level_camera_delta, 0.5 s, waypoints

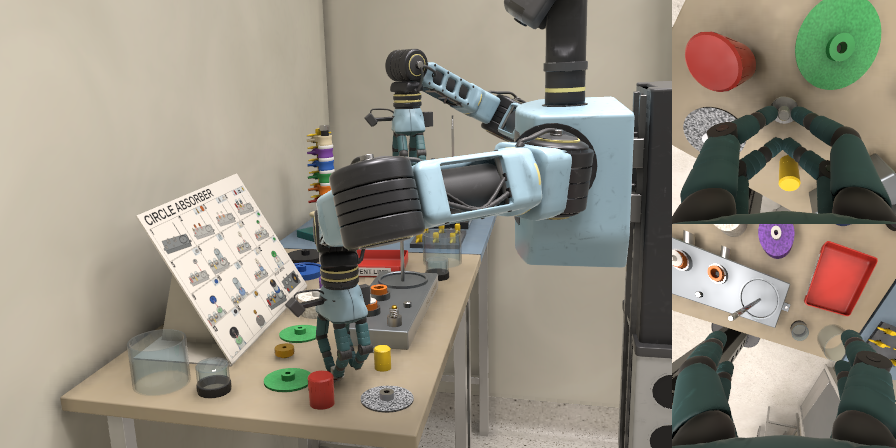R 144 244 1488, -1 100 0, -6 0 100, 112, tips 19 -66 131, 19 66 131, -19 66 131, -19 -66 131. L -12 475 1034, 0 100 0, -45 0 89, 12, tips 18 14 131, 19 -14 132, -19 -7 129, -19 5 129. Base. Camera 506, -1 23 97, 100 5 0

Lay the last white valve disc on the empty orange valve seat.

R500500500500500500500t500500500i500500500m500500500r500500500 L500480500500500500488t500489496i500516493m500507497r500493497 B500500500
